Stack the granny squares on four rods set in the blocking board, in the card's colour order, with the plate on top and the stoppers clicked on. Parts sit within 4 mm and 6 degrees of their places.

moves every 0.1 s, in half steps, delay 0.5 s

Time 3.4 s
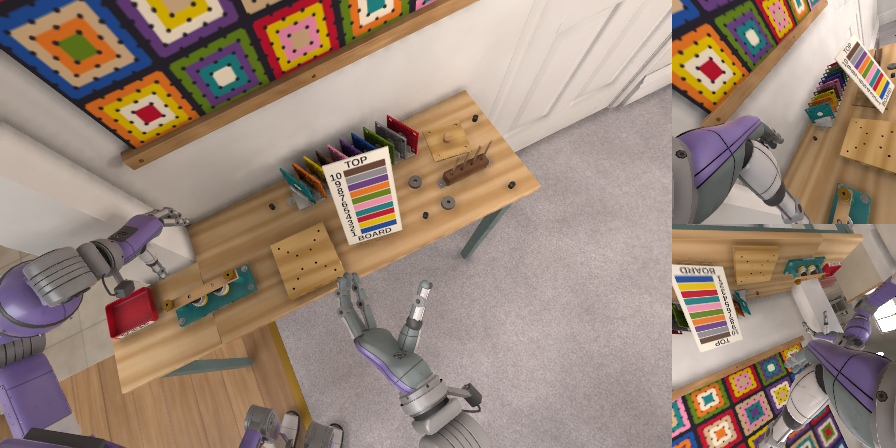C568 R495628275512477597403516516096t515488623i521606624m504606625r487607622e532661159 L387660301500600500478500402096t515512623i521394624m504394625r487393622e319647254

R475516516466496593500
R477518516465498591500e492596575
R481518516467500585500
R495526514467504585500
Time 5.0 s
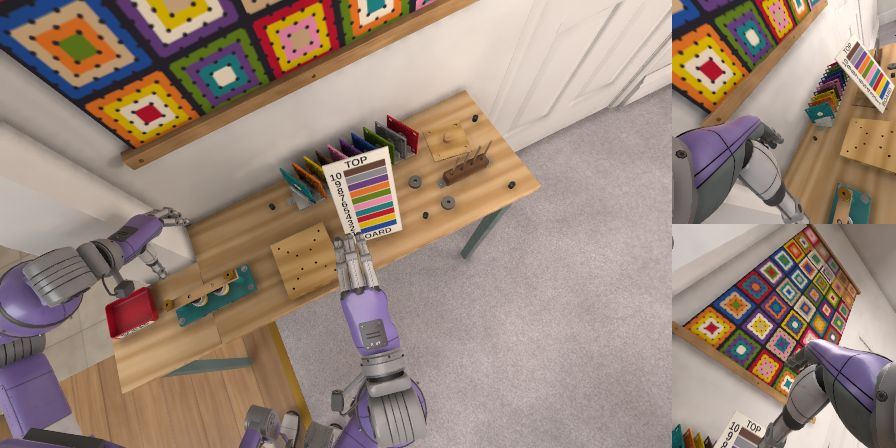C568 R483641283481550584489414549096t515488623i521606624m504606625r487607622e486710223 L387660301500600500478500402096t515512623i521394624m504394625r487393622e319647254

Re500502500
Re500502500
Re489500507
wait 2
R500498498504500498500
R502492496508496497500
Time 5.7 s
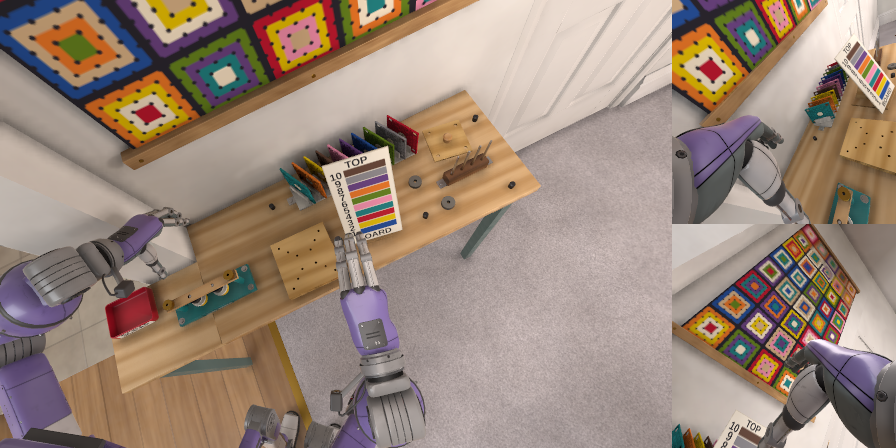C568 R482641283482550585489414549096t515488623i521606624m504606625r487607622e486710223 L387660301500600500478500402096t515512623i521394624m504394625r487393622e319647254

R502484494512494495500e513502491
R503478492517492493500e523502486
R507472485523490492500e527504482
R508464479527488492500e528506478
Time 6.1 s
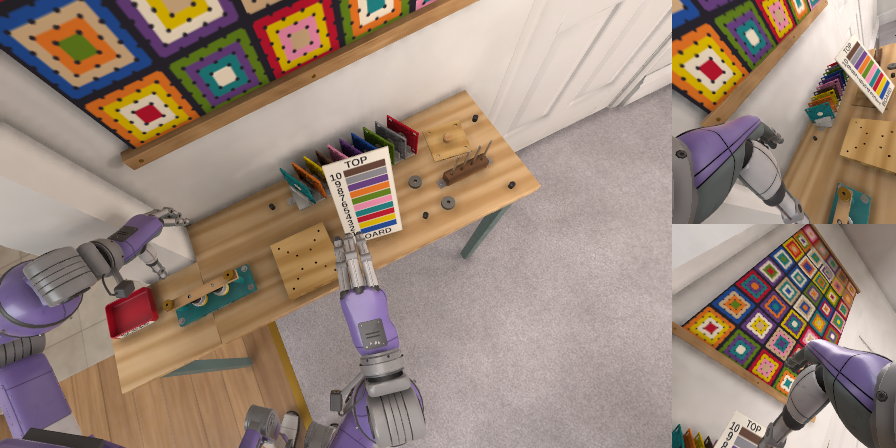C568 R482640283482550585489413548096t515488623i521606624m504606625r487607622e484710224 L387660301500600500478500402096t515512623i521394624m504394625r487393622e319647254

R510460471531488491500e530506471
R513458465537490491500e533508465
R519458458542490493500e535512461
R524456452544492492500e537510457
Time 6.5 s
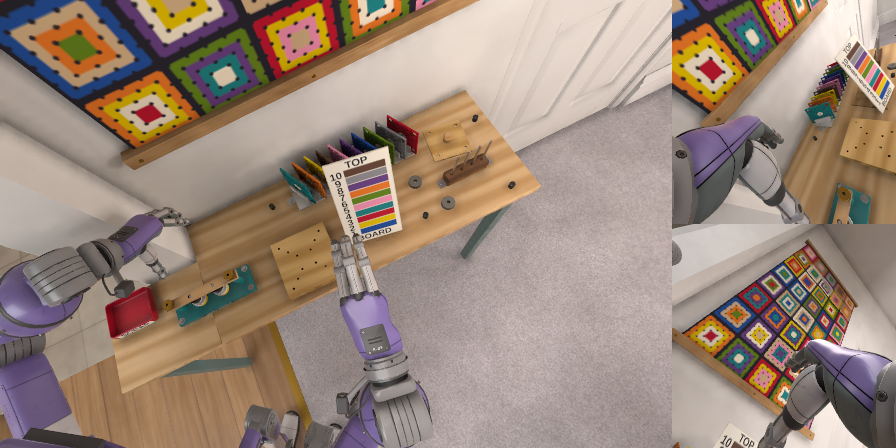C568 R483636281479540589482409536096t515488623i521606624m504606625r487607622e488710222 L387660301500600500478500402096t515512623i521394624m504394625r487393622e319647254

R531452443546494496500e540508449
R541448436546496502500e540506447
R554444429547500508500e541504442
R568442426545506514500e541500440
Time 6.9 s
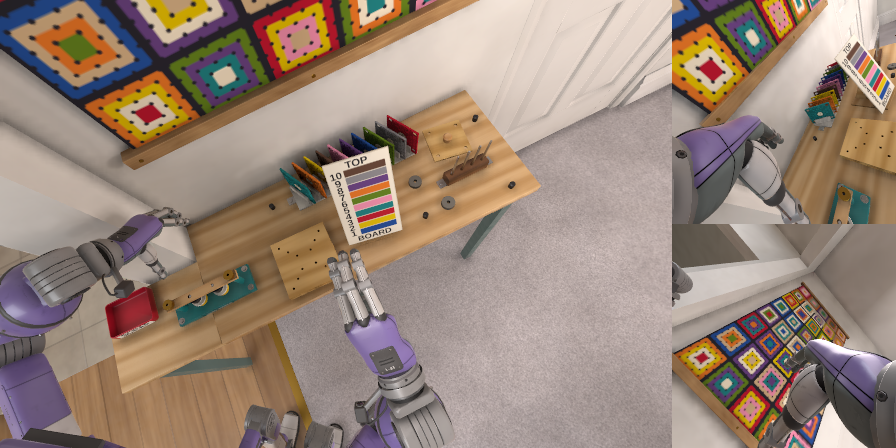C568 R486624273473513595473404506096t515488623i521606624m504606625r487607622e495712215 L387660301500600500478500402096t515512623i521394624m504394625r487393622e319647254

R580442425544510520500e541496436
R591448432538516527500e537494437
R600460442529524530500e534492431
R603480457518532529500e530492427
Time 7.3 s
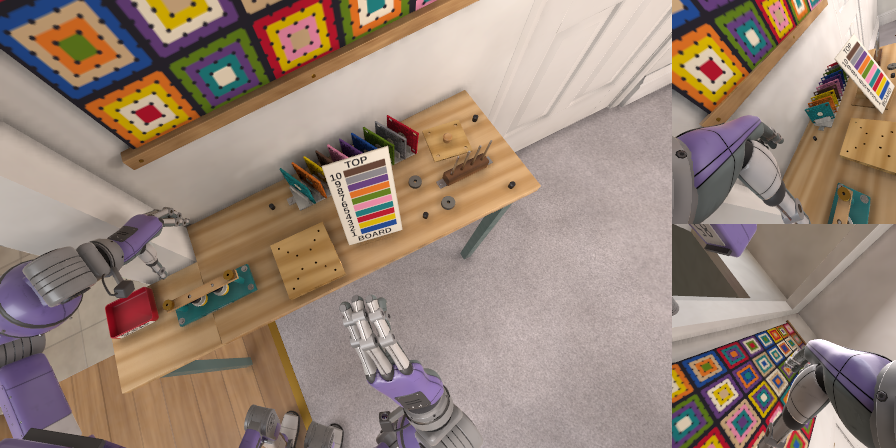C568 R494614261472485595474406477096t515488623i521606624m504606625r487607622e504713203 L387660301500600500478500402096t515512623i521394624m504394625r487393622e319647254

R602498476506536528500e526490428
R602512492494540527500e524488430
R598522502484542527500e522482432
R595532510476540526500e523476434
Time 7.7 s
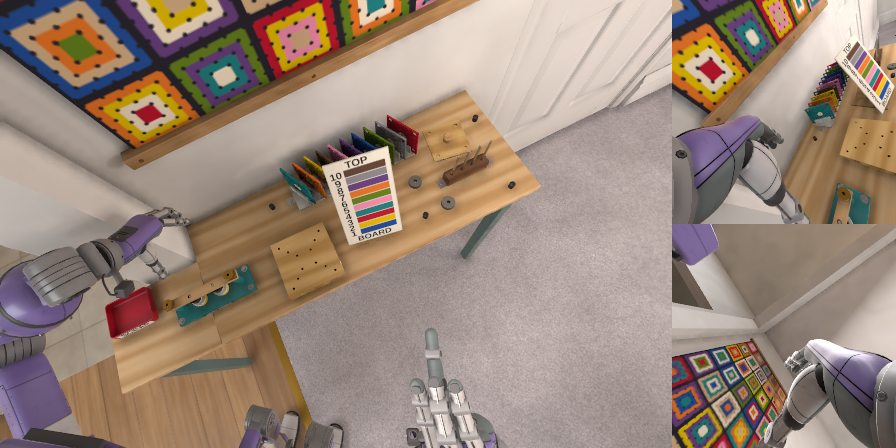C568 R514602246488456589486412455096t515488623i521606624m504606625r487607622e512712189 L387660301500600500478500402096t515512623i521394624m504394625r487393622e319647254

R586542519466538523500e521472440
R574548524461534519500e518470448
R562556527457530516500e516468455
R550562528453526512500e515468459
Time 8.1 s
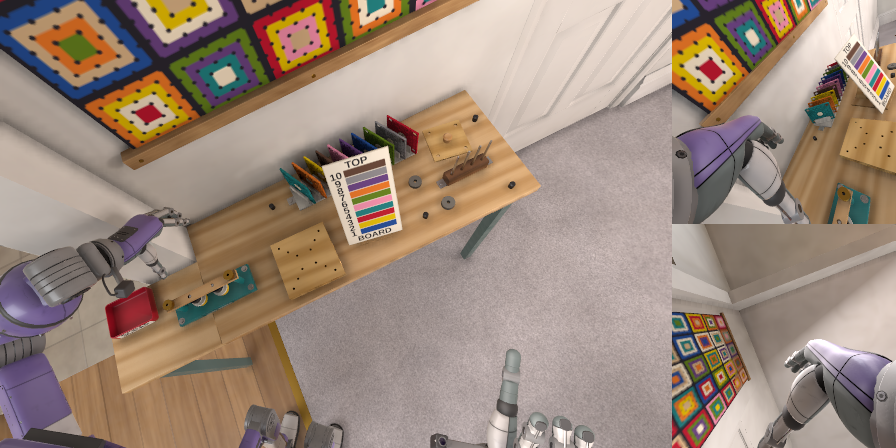C568 R537603243522458588491409459096t515488623i521606624m504606625r487607622e518709174 L387660301500600500478500402096t515512623i521394624m504394625r487393622e319647254

R538564527451520510500e513468465
R528560524452516508500e512468471
R520560522456512506500e510470477
R511552517462506503500e508476481
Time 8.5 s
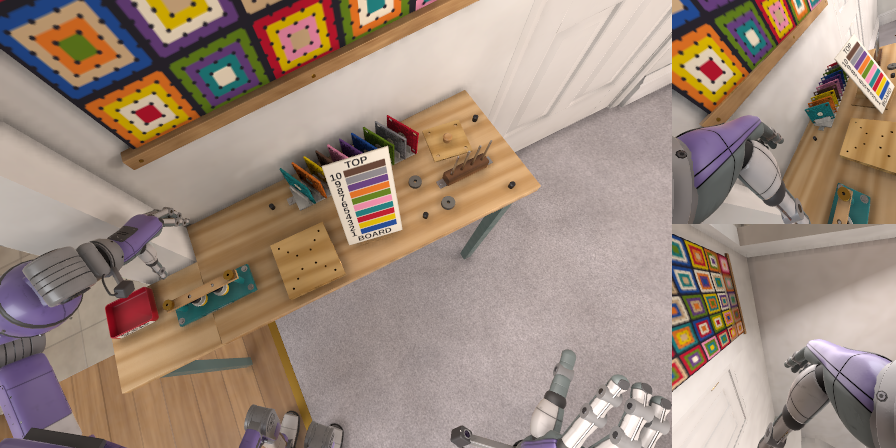C568 R556617248550492586499400491096t515488623i521606624m504606625r487607622e522703163 L387660301500600500478500402096t515512623i521394624m504394625r487393622e319647254

R507546513466504501500e507478485
R503536510472502500500e505482490
R500524506480500500500e503486494
R500514504488500501500
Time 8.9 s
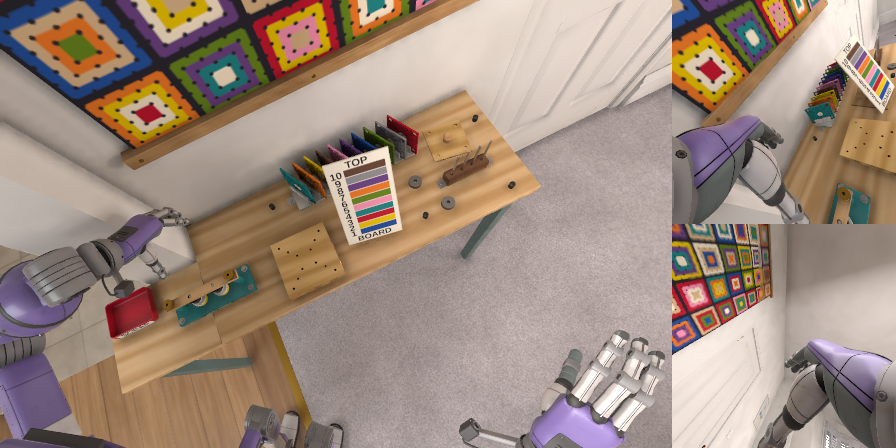C568 R561629252558519579504402521096t515488623i521606624m504606625r487607622e524696157 L387660301500600500478500402096t515512623i521394624m504394625r487393622e319647254

R500508502
hold
hold
hold
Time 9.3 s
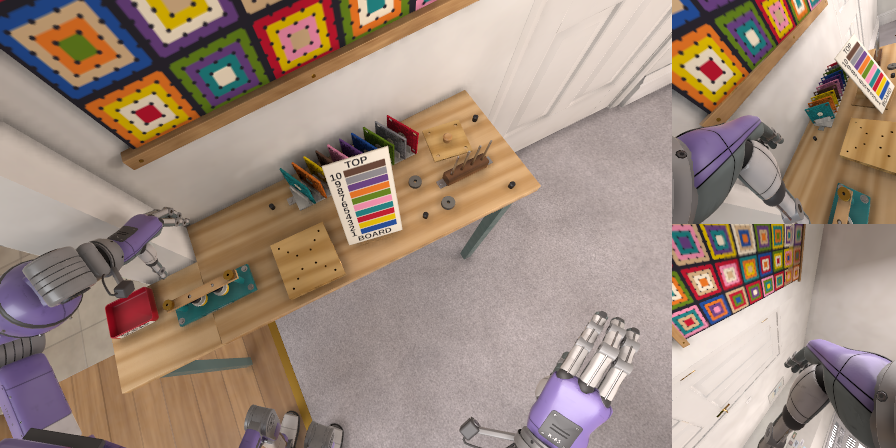C568 R562638254560535572505409541096t515488623i521606624m504606625r487607622e525692154 L387660301500600500478500402096t515512623i521394624m504394625r487393622e319647254

L497500492502504500500
L495500484504510500500
L490500471506520502500
L485500461506526502500
L484500457506530500500
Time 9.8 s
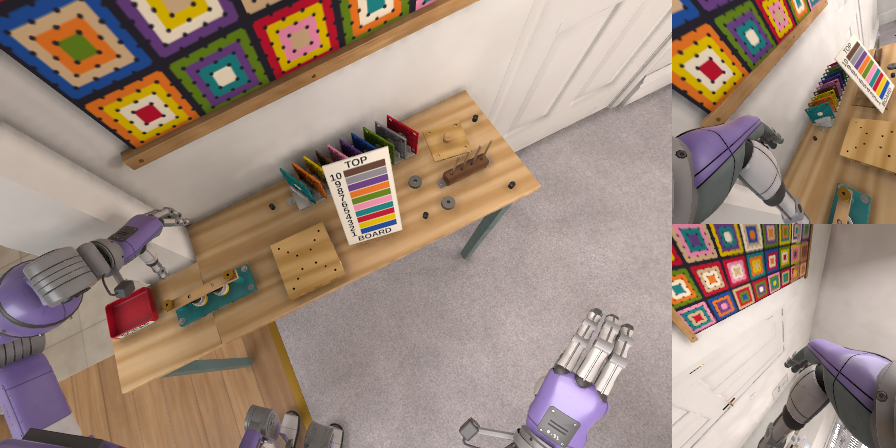C568 R562639255559537571505410543096t515488623i521606624m504606625r487607622e525692154 L387660301500600500478500402096t515512623i521394624m504394625r487393622e319647254

L485500459506528500500
L485500459508528501500
L484500457508530501500
L484500457508530501500
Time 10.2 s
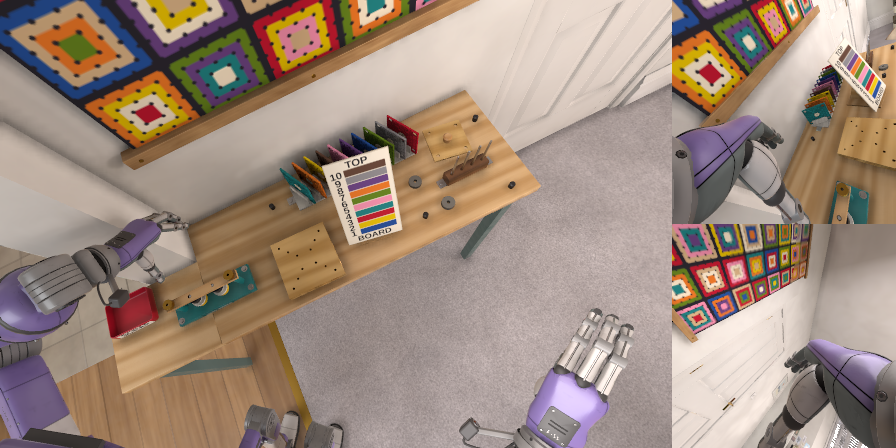C568 R562639255559537571505410542096t515488623i521606624m504606625r487607622e525692154 L386660297500600504468503405096t515512623i521394624m504394625r487393622e314649251

L485500461506526500500
L485500461506526500500
L487502463506526502500
L490502471506522502500
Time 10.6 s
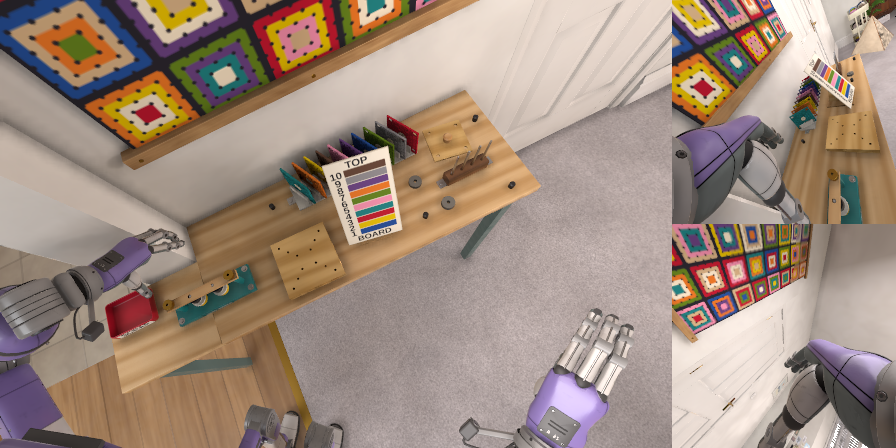C568 R562639255559537571505410542096t515488623i521606624m504606625r487607622e525692154 L383660288500600510449509415096t515512623i521394624m504394625r487393622e305652245

L492500481504514500500
L495500490
L500500496
hold
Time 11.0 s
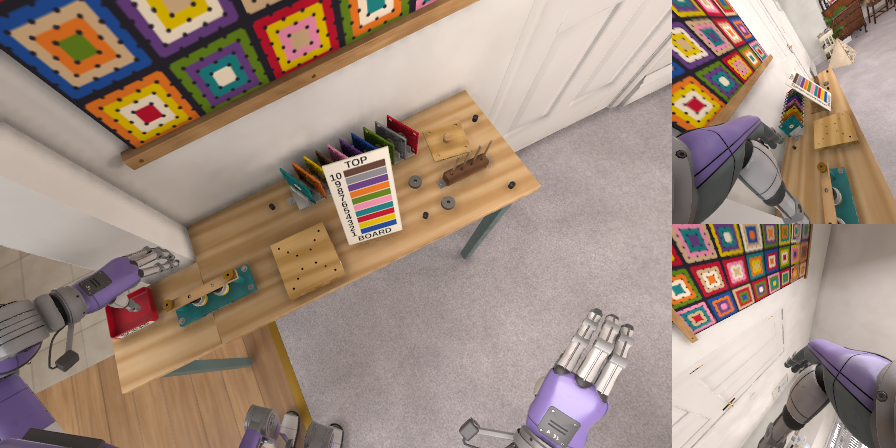C568 R562639255559537571505410542096t515488623i521606624m504606625r487607622e525692154 L379660280503599515433513427096t515512623i521394624m504394625r487393622e299654238

hold
R500498500
R500490500e500496504 L498492500500502500500e502498504
R500478498e498488506 L498478500e507494509
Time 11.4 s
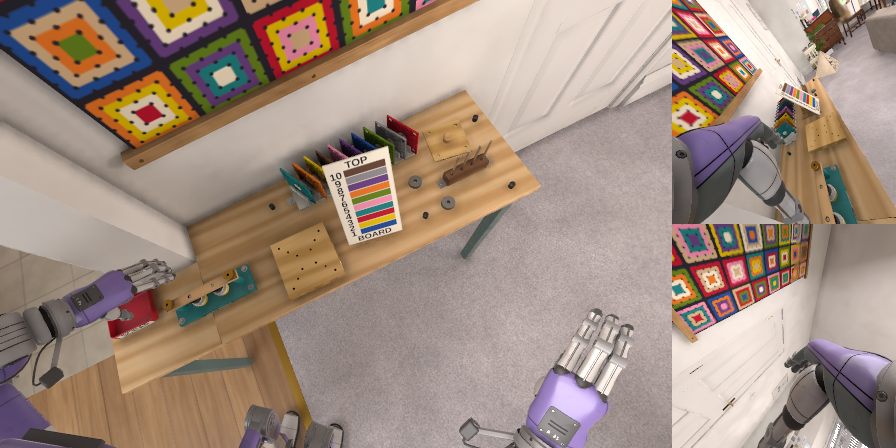C568 R562639255559537571505410542096t515488623i521606624m504606625r487607622e525692154 L378660276504598517427515434096t515512623i521394624m504394625r487393622e297655235

R500464498e498474506 L500464500500500500500e511486513
R500452498e500464506 L500452498e515478517
R500446500502500498500e503458508 L500446498e518474519
R500448500e502458506 L500450500e515472515
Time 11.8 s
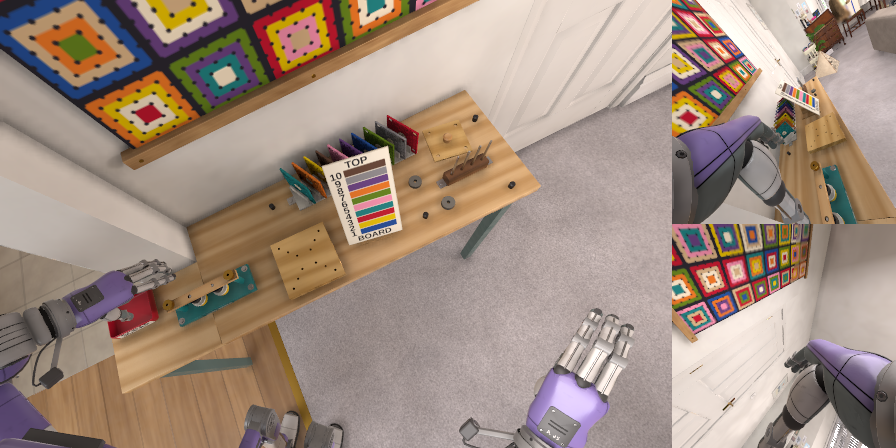C568 R562638255559537571505410542096t515488623i521606624m504606625r487607622e525692154 L378659276504598517426515434096t515512623i521394624m504394625r487393622e297655235

R500458500500500500500e500462504 L500458500e511472509
R500460498e498462504 L500460500e508470505
R500458498e498460504 L500458500e506466503
R500456500e500458504 L500456500e506464503
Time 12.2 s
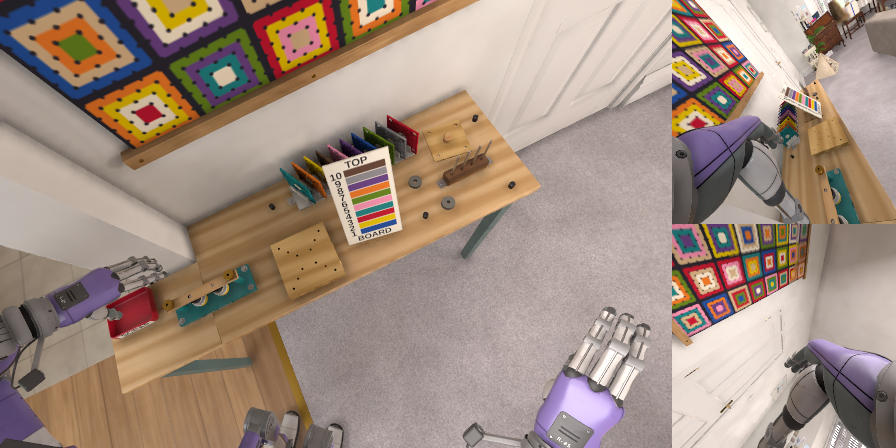C568 R562628254560536572505409542096t515488623i521606624m504606625r487607622e526684156 L378649276504598517426515434096t515512623i521394624m504394625r487393622e300651239

R500458500e500460504 L500458500e506466503
R500466500e498468502 L500466500e506472502
R500466500e496468502 L500466500e506472502
R500466502e494466504 L500464502e506470500
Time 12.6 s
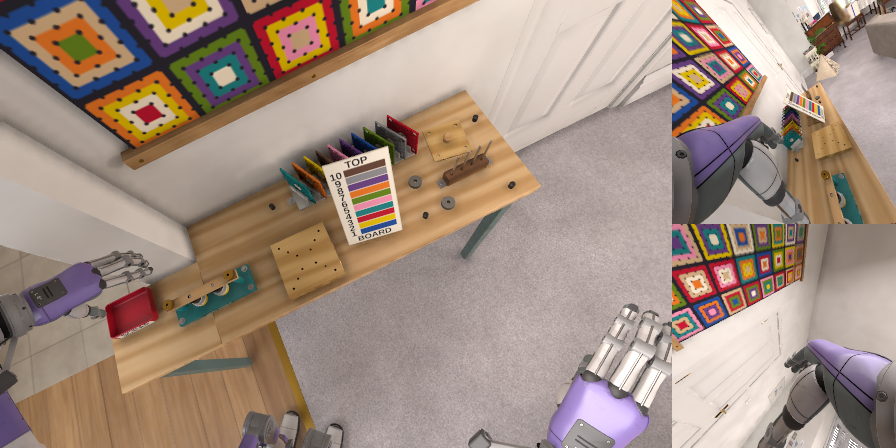C568 R562619254560536572505409542096t515488623i521606624m504606625r487607622e526676157 L378640276504598517426515434096t515512623i521394624m504394625r487393622e302644240

R500476504e492474503 L502476502e502472494
R500490504498500500500e494486502 Le502486498
L500502502
hold
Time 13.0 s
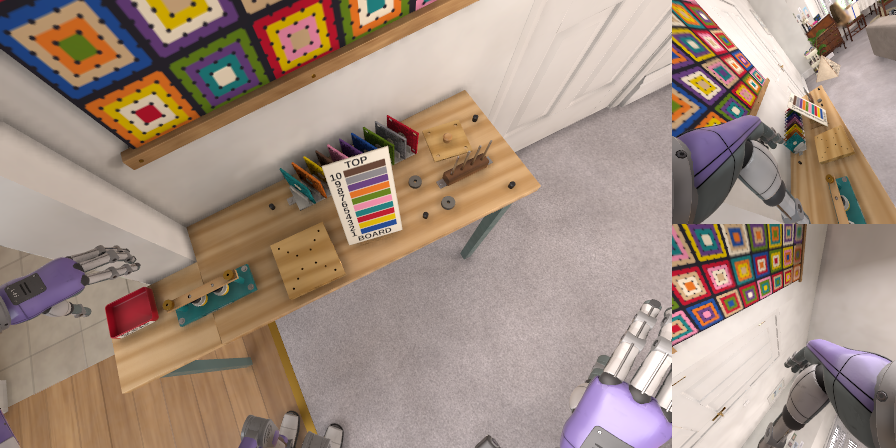C568 R562610254560536572505409542096t515488623i521606624m504606625r487607622e525668157 L378632276504598517426515434096t515512623i521394624m504394625r487393622e303637241

L500496500500500500500
hold
hold
B501499501
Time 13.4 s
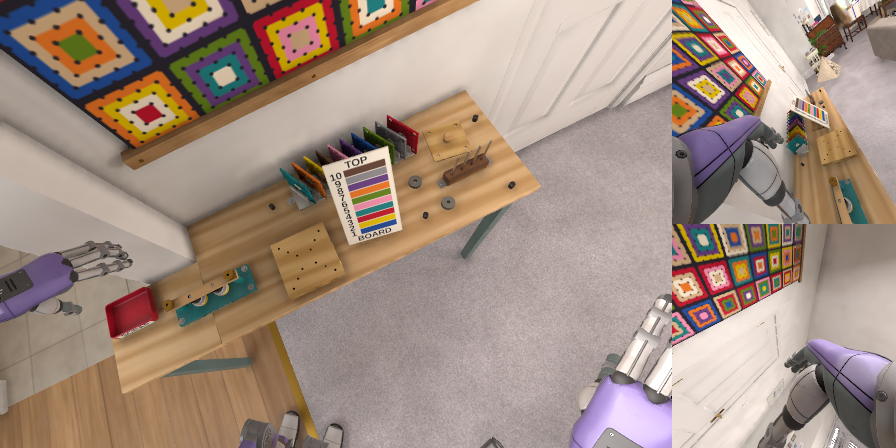C568 R562608255560537571505410543096t515488623i521606624m504606625r487607622e524665158 L378629276504598517426514434096t515512623i521394624m504394625r487393622e304634240

B503496502
L500500500 B505493504
R504502502 B508490506
B511487508
B514483510
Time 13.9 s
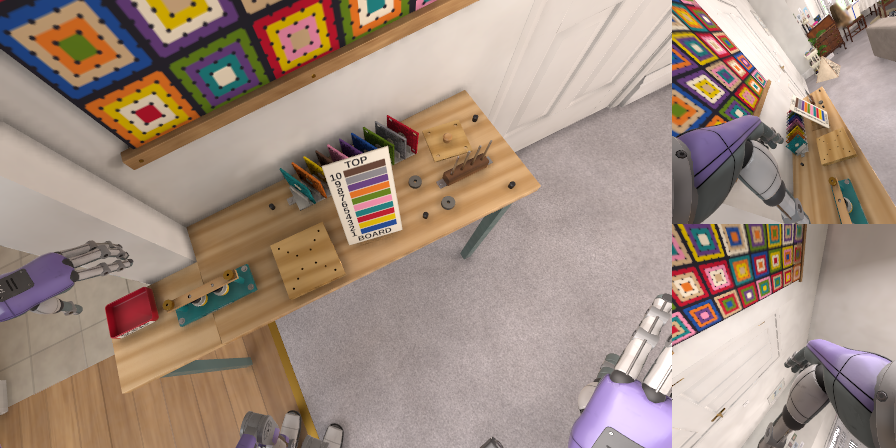C568 R562607255560537571505410543096t515488623i521606624m504606625r487607622e525665158 L378629276504598517426514434096t515512623i521394624m504394625r487393622e304634240

B516480512
B519477514
B521475515
B523473516
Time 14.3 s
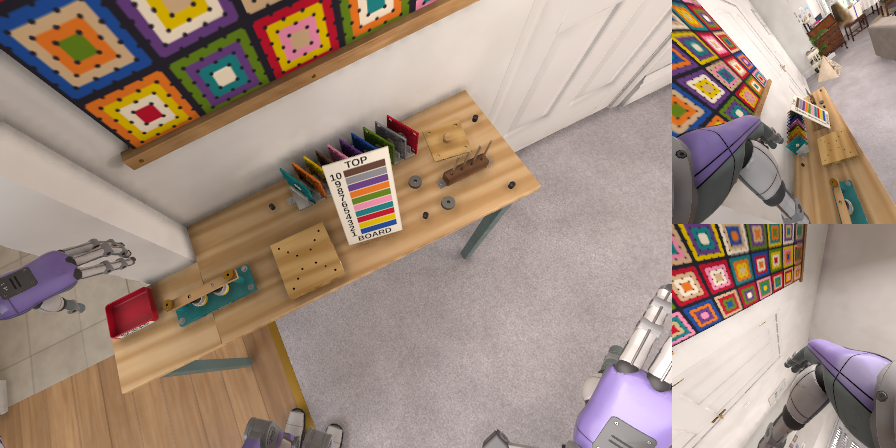C568 R564607259559537572504410543096t515488623i521606624m504606625r487607622e529665163 L380629277504598517427514433096t515512623i521394624m504394625r487393622e307634241

B525470518
B526468519
B528466521
B529464522
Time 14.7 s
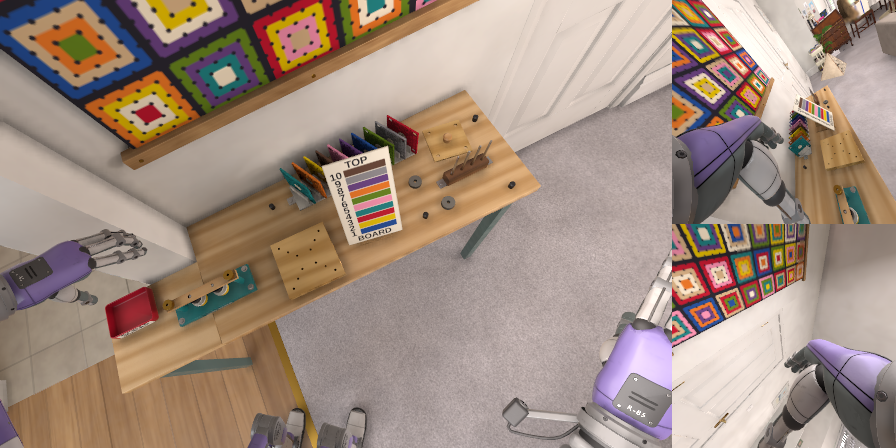C568 R571607270556537574503410543096t515488623i521606624m504606625r487607622e540665173 L386629282503598517430514430096t515512623i521394624m504394625r487393622e315634243

B530464522
B531463522
B532462523
B532461524
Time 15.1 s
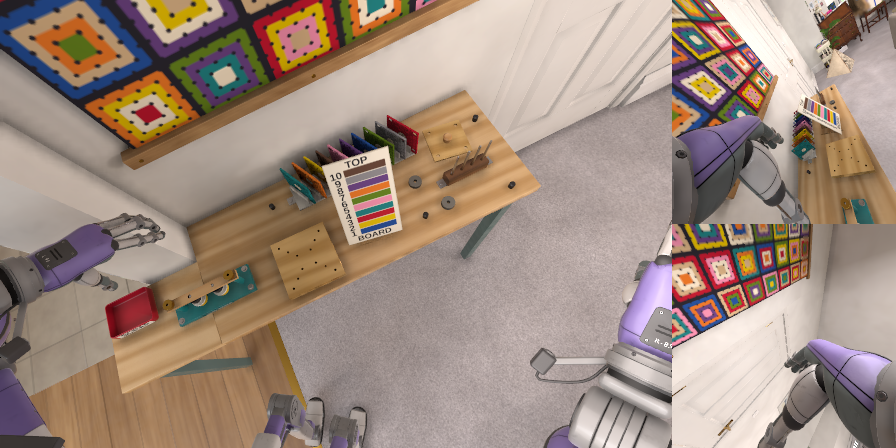C568 R579607287552537577501410543096t515488623i521606624m504606625r487607622e554665189 L394629289502598517434514427096t515512623i521394624m504394625r487393622e326634246

B533461524
B533460524
B533460524
B532462524
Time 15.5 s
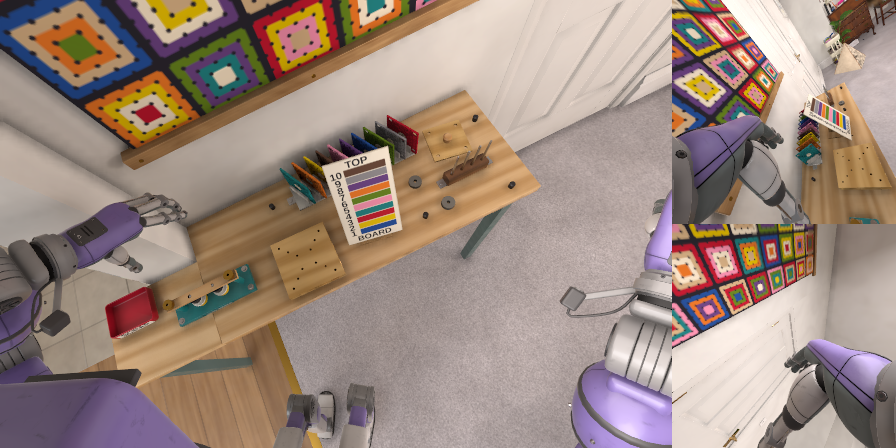C568 R589607308547537580498410543096t515488623i521606624m504606625r487607622e570665209 L403629297501598518439514422096t515512623i521394624m504394625r487393622e338634250

B532462523
B531463522
B530464521
B528466521
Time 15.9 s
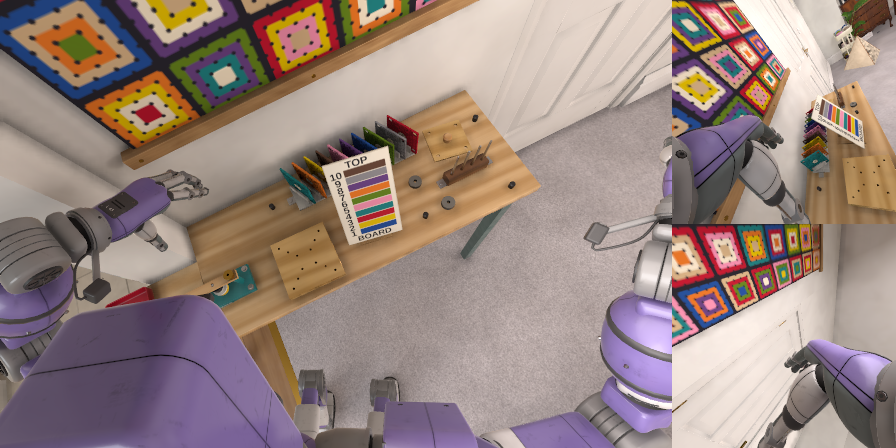C568 R597607331541537584495410543096t515488623i521606624m504606625r487607622e585665231 L413629308500598518444514418096t515512623i521394624m504394625r487393622e351634255

B526469519
B524471518
B523472517
B520475515
